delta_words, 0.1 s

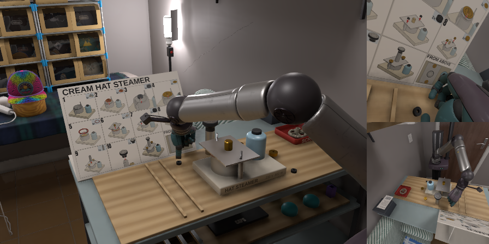R -27 539 973, 0 100 3, 3 -3 100, 16, tips 17 25 107, 17 68 108, 6 43 74, -10 40 66, -22 39 60. Base. Camera 586, -1 40 92, 100 2 0

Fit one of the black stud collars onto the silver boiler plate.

R right 1 down 23 open 1t500500499i500500500m500500499r500500500l500499500 B500500500
